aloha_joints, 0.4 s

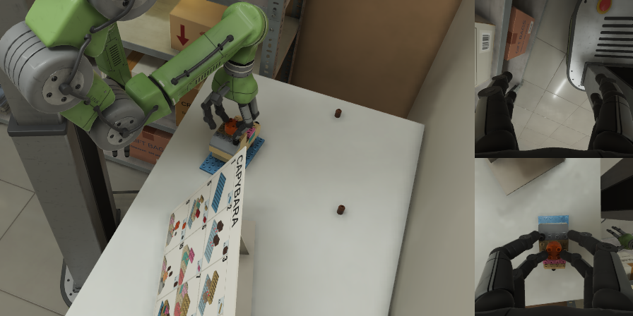R joints -35 -47 62 91 113 152 4, 270 -79 943, -8 -12 -99, -83 55 0, 42, tips 18 -29 147, 18 29 147, -18 17 145, -18 -18 144. L joints -20 -17 -10 33 153 16 -52, -26 261 525, -8 13 -99, -1 -99 -13, 126, tips 18 74 147, 18 -74 147, -18 -74 147, -18 74 147. Torso joints 822. Base. Camera 172 -843 1815, 10 61 -79, 99 -8 6
[-0.349, -0.289, -0.171, 0.572, 2.678, 0.283, -0.906, 1.00, 0.018, 0.074, 0.147, 0.018, -0.074, 0.147, -0.018, -0.074, 0.147, -0.018, 0.074, 0.147, -0.614, -0.819, 1.081, 1.593, 1.976, 2.653, 0.073, 0.33, 0.018, -0.029, 0.147, 0.018, 0.029, 0.147, -0.018, 0.017, 0.145, -0.018, -0.018, 0.144, 0.822, 0.000, 0.000, 0.000]

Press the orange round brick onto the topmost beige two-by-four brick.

[-0.350, -0.289, -0.171, 0.572, 2.679, 0.284, -0.907, 1.00, 0.018, 0.074, 0.147, 0.018, -0.074, 0.147, -0.018, -0.074, 0.147, -0.018, 0.074, 0.147, -0.612, -0.797, 1.036, 1.605, 2.002, 2.622, 0.096, 0.33, 0.018, -0.029, 0.147, 0.018, 0.029, 0.147, -0.018, 0.003, 0.138, -0.018, -0.003, 0.138, 0.822, 0.000, 0.000, 0.000]
